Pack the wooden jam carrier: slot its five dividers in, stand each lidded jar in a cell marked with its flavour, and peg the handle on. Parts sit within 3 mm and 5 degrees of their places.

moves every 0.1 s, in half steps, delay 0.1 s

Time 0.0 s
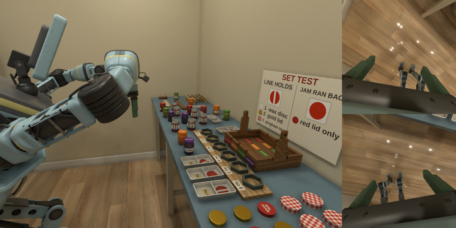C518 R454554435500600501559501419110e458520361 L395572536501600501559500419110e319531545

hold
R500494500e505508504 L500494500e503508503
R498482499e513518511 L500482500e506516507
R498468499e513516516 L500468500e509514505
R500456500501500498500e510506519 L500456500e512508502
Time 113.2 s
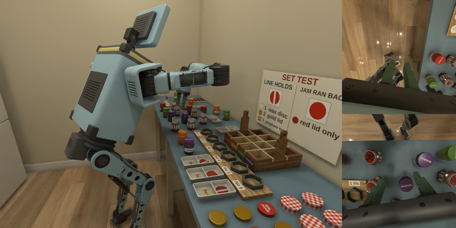C518 R515575535480598491461500592068e558519470 L434555613500600500600500498022e365524638

R441508572499496504500
R451522556499496504500
R473536532
R491540514e496516516
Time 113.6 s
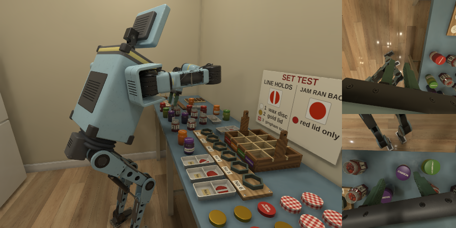C518 R502578552477597489457501590068e554521491 L434555613500600500600500498022e365524638

R499526502e499506504
R500508500
hold
hold
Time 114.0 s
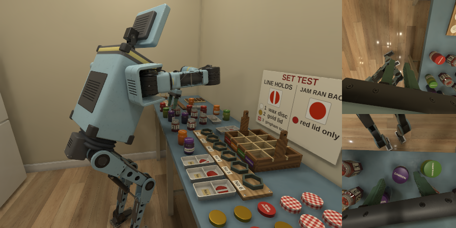C518 R501583552477597489458500591068e553523493 L434555613500600500600500498022e364524638

R498514499
R496530500
R494540500
R496540500
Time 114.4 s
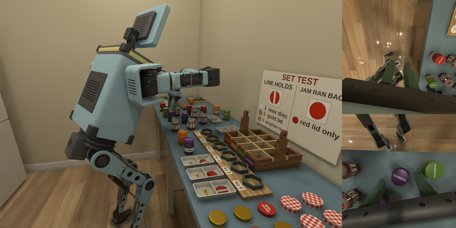C518 R501586552477597489458500591068e553525493 L434555613500600500600500498022e364524638

R498534499
R500526500
R500514500
hold
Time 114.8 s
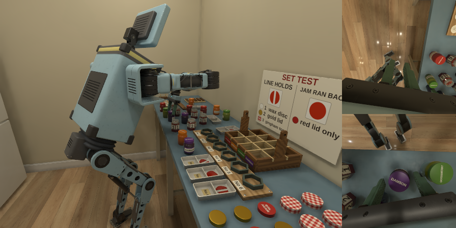C518 R500594552477597489458500591068e553529494 L434555613500600500600500498022e364524638

hold
hold
R500500500499500502460
R500500500499500502460
R500500500500500500460
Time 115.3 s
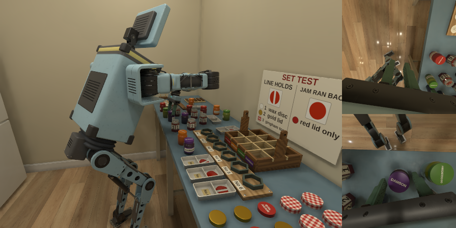C518 R500594552476597489458500591054e553529494 L434555613500600500600500498022e364524638

R500500500502500501460
R500500500502500501490
R500500500500500500490
R500502500500500500490
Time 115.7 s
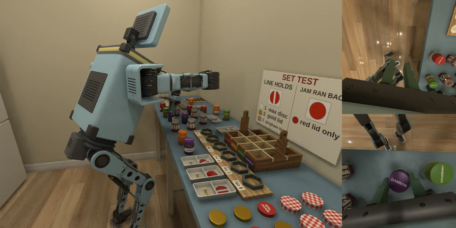C518 R500594552476597489458500591046e553529494 L434555613500600500600500498022e364524638

hold
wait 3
R502476501
R503446499
R511418489501496498500
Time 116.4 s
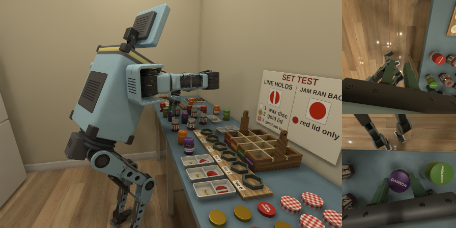C518 R500592552476596489458500591046e553529494 L434555613500600500600500498022e364524638

R520408475500490500500
R540424451500482500500
R559452430500476500500
R568474417500472500500e520490407
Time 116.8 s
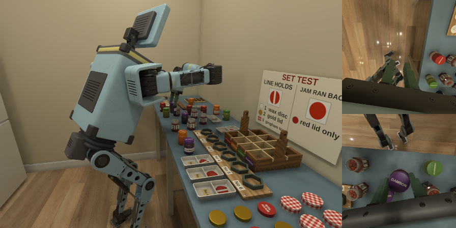C518 R505575546478597488451500587046e555520486 L434555613500600500600500498022e364524638

R569486413497470501500e513494402 Le503504503
R570492411497470501500e509502403
R573488414500470500500e501502400
R573496410500470500500e496508398
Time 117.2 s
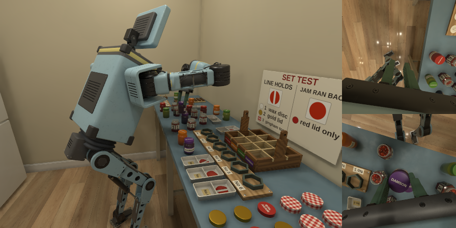C518 R519571528480597483434499575046e558519466 L434555613500600500600500498022e365525638

R574490412501470498500
R572494412498470499500
R571490414498470499500
R571492414498470499500
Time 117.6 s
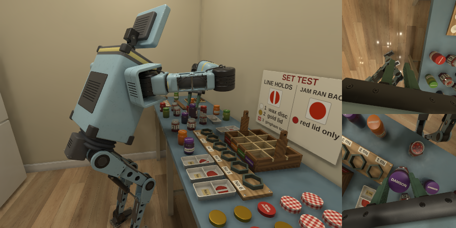C518 R535570509485597480419499558046e556521444 L434555613500600500600500498022e365524638

R571492414500470500500
R574492412500470500500
R574490412500472500500
R573490414498470499500
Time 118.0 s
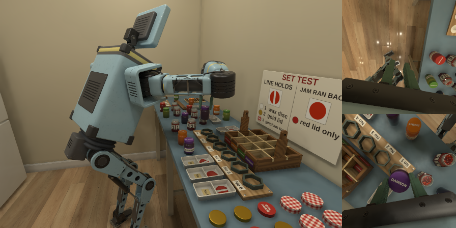C518 R548568492489597477409499541046e550524426 L434555613500600500600500498022e365524638

R573492414498470499500
R573492414500470500500
R574490412500470500500
R573490414498470499500
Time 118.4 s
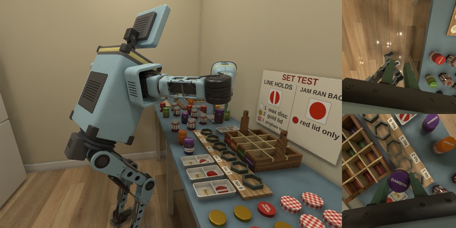C518 R565567470495597475402499517046e542526413 L434555613500600500600500498022e365524638

R573492414498470499500
R573492414501470498500
R573490414501470498500
R573490414500470500500
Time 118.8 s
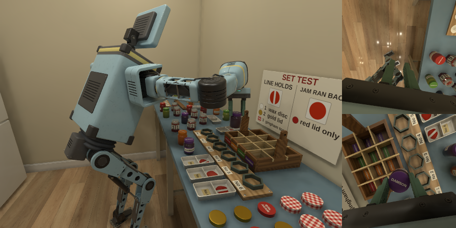C518 R581565452500597475400499495046e535527405 L434555613500600500600500498022e365524638

R574492417500470500500
R574492417498470499500
R574492417499470497500
R564504426501474498500
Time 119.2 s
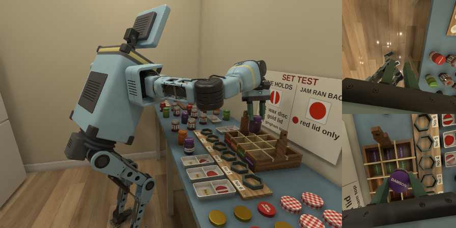C518 R596563433506597475404499473046e532527402 L434555613500600500600500498022e365524638

R552518441501478498500
R532532465
R515538489498494499500
R504526500
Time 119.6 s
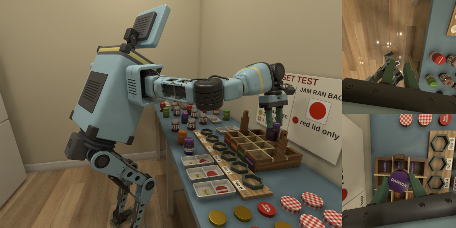C518 R606567419510597477409500459046e531527402 L434555613500600500600500498022e365524638

R501510503e502506501
Re502506501
hold
hold
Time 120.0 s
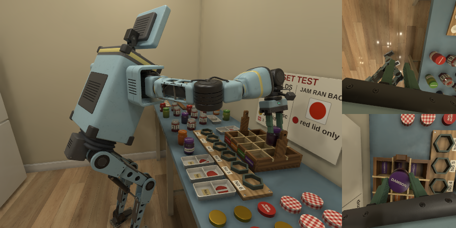C518 R607571419510597476409499458046e531528402 L434556613500600500600500498022e365525638

hold
R501500503
hold
hold
hold
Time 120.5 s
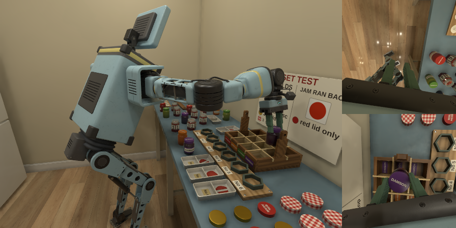C518 R607571420510597476409500458046e532528402 L434555613500600500600500498022e365525638

R501514485500502500500
R502532473
R500552477501502498500
R499562491
R498558499500500500500
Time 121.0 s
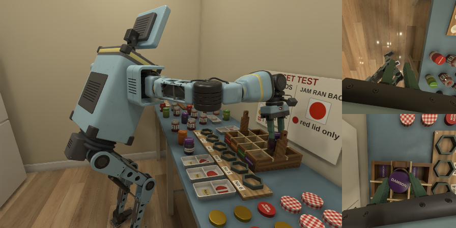C518 R607577416511597476409500459046e530528401 L434555613500600500600500498022e365525638

R500548500
R500538500
R498528499
R497514501
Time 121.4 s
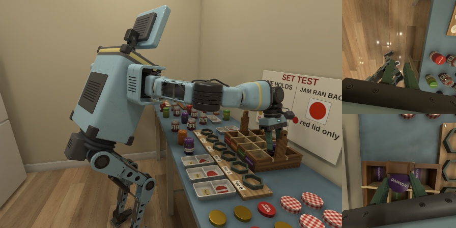C518 R608589415511597476409500459046e530529401 L434555613500600500600500498022e365525638

R499504502
hold
hold
R500506500501500503510
R500506500502500501509
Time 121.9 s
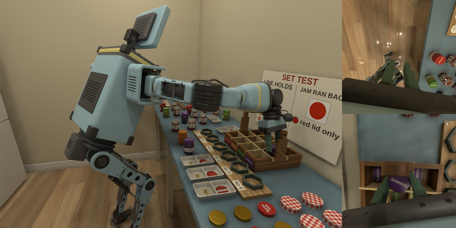C518 R607590415511596476409500459046e530529401 L434555613500600500600500498022e365525638

R502504501500500500500
hold
hold
hold
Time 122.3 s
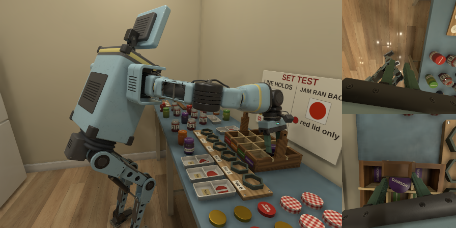C518 R607591416511597477409500459055e530529401 L434555613500600500600500498022e365525638

hold
hold
hold
R498498499
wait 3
R501474498
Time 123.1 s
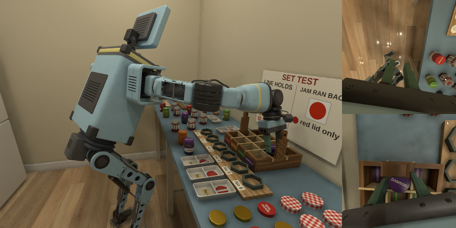C518 R607590415511597477409500459055e530529401 L434555613500600500600500498022e365525638

R499446502500500500513
R488432519502506501500
R474434541504514501500
R456458567507524503500
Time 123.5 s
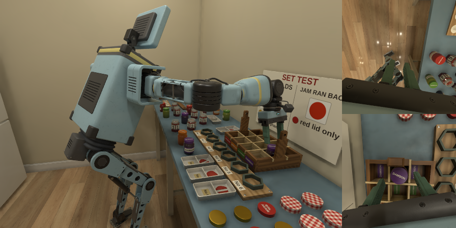C518 R605579418510597477407500462068e530528400 L434555613500600500600500498022e365525638

R440482584509530504500
R434498595511534504500
R433502597512534502500
R433502599512534502500
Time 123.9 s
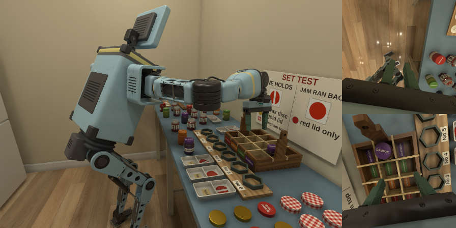C518 R593575436503598483401500484068e530528400 L434555613500600500600500498022e365525638

R433500597512534502500
R435502597513534501500
R435502597513534501500
R435500599513534501500
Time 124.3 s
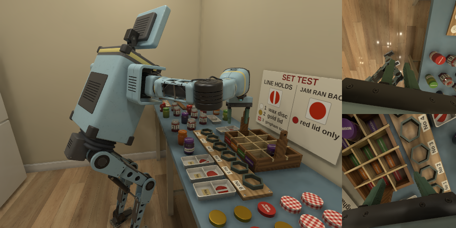C518 R579575457500600491400501509068e531528402 L434555613500600500600500498022e365525638

R435500597513534499500
R435500597511534498500
R436500596511534498500
R438500596512534496500e535498539 Le499500502
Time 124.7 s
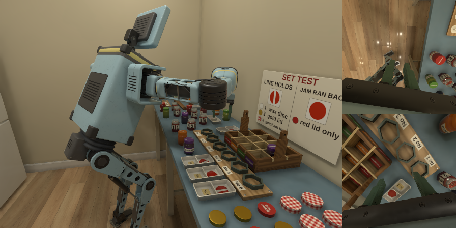C518 R567575476500600498405501530068e536529407 L434555613500600500600500498022e365525638

R438500596512534496500e538494546
R440498597511534493500e543496557
R439500594510534495500e545500568
R439498594511534493500e545498579
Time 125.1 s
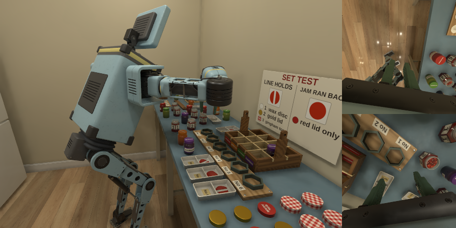C518 R554575497504600506415501553068e545528418 L434556613500600500600500498022e365526638

R439498593509536493500e545498596
R439498594509536493500e543500606
R440500595509534493500e536498619
R441498593507534492500e528494630
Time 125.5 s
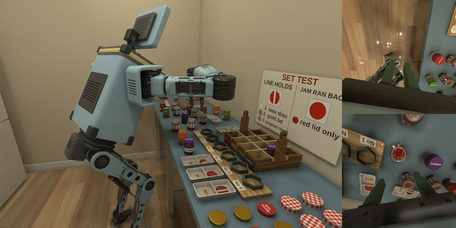C518 R539575520513599511434500575068e555528438 L434555613500600500600500498022e365526638

R442500591507534492500e518496633
R448510581507530492500e505500624 Le499498497
R455524568505524493500
R474536541504516495500
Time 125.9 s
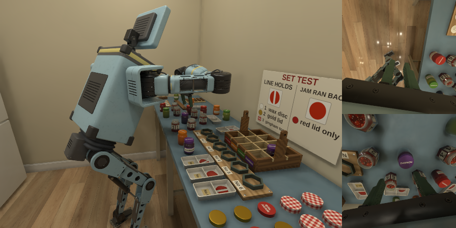C518 R529575537521597511451500587068e559527466 L434555613500600500600500498022e365526638

R488544515
R497528501
hold
hold
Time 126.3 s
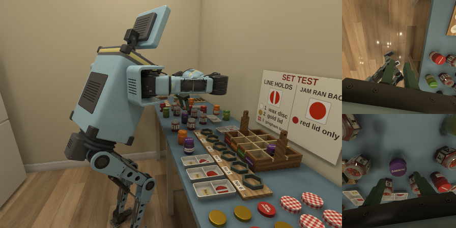C518 R525583542524597511458500591068e558531475 L434555613500600500600500498022e365525638

hold
R500516500
R500532500
R500540500
R500540500
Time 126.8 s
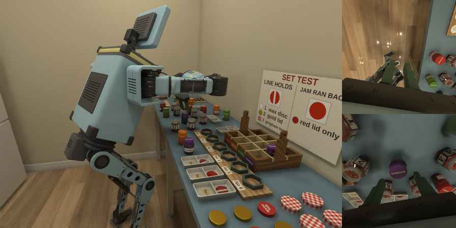C518 R525586542524597511457500590068e558533474 L434555613500600500600500498022e365525638

R498536499
R500526500
R500514500
hold
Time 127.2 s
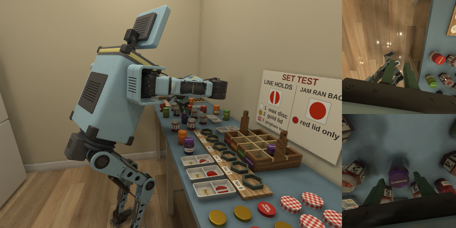C518 R525594542524597511457500590068e558538474 L434555613500600500600500498022e365525638

hold
R500500500500500500460
R500500500500500500460
R500500500500500500460
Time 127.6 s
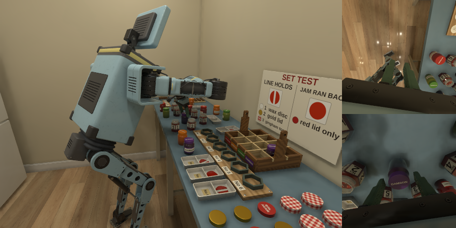C518 R525594542524597511457500590068e558538474 L434555613500600500600500498022e365525638

R500500500500500500460
R500500500500500500490
R500500500500500500490
R500500500500500500490
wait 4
R500474500e501478503
R500444500
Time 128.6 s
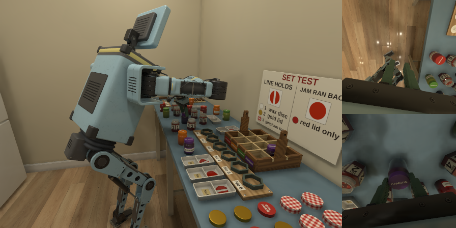C518 R525594542524596511457500590046e558538474 L434555613500600500600500498022e365525638

R503414497500502500500
R508398490
R520394480500506500500
R532400465500512500500e502446456
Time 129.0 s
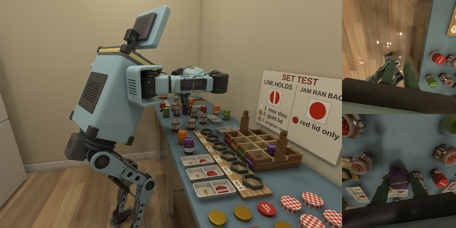C518 R526575541523597511458500591046e558529473 L434555613500600500600500498022e365525638

R543416448500518500500e501456434
R555432435500522500500e498466420
R563454423498524499500
R570472417498526499500
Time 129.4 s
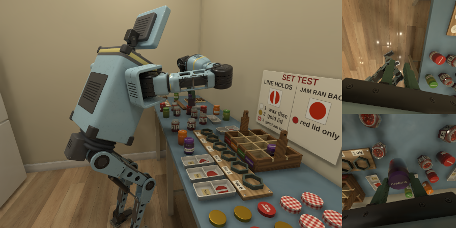C518 R536558529524597508471499596046e558520460 L434555613500600500600500498022e365526638

R571488414498526499500
R569496413500526500500
R569498413501528498500
R572498412499528497500
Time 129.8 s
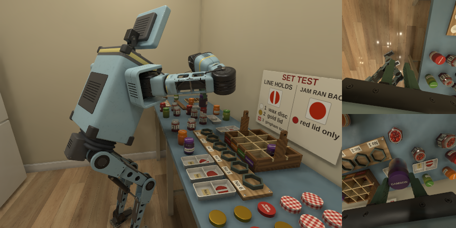C518 R551556510525597503491500600046e555521438 L434555613500600500600500498022e365526638

R571498414498528499500e462508419
R569500413500526500500e462508426
R571500414500526500500e460510436
R569500413498528499500e465510446
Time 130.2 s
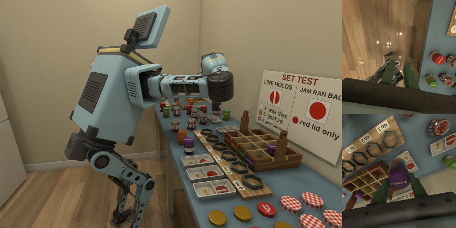C518 R566556490525597497511500599046e546524420 L434555613500600500600500498022e365525638

R569498413499528497500e466508453
R569498413499526497500
R571498414500526500500
R571498414500528500500
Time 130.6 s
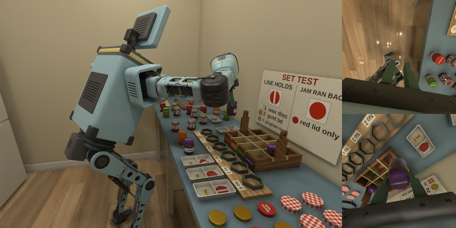C518 R582556471524597492531500595046e539526410 L434555613500600500600500498022e365525638

R569498415498528499500
R569498413499528497500
R571498414499526497500
R570498415498526499500
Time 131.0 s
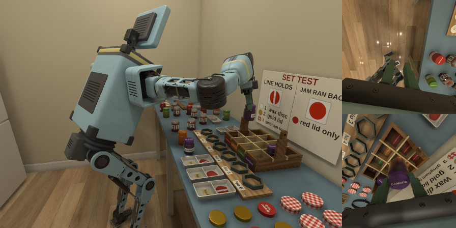C518 R596556452522597487551500586046e535527405 L434555613500600500600500498022e365525638

R570498415498526499500
R570498417499528497500
R570500415501528498500
R569508419501526498500
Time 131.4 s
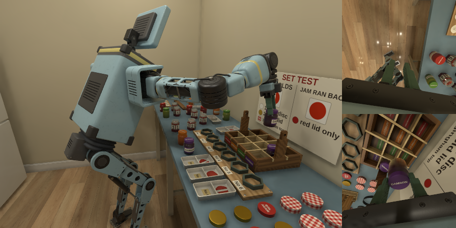C518 R611556432519597482567500574046e536527407 L434555613500600500600500498022e365525638

R558534432498520499500
R544558451498516499500
R525562473
R509552493
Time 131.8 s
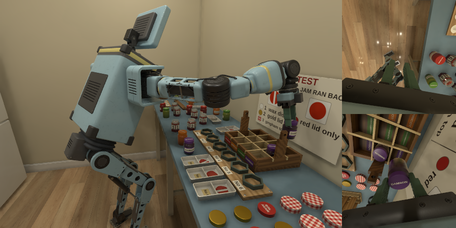C518 R622565418516597480577501564046e540527411 L434555613500600500600500498022e365525638

R501530503
hold
R500498504500502500500
hold
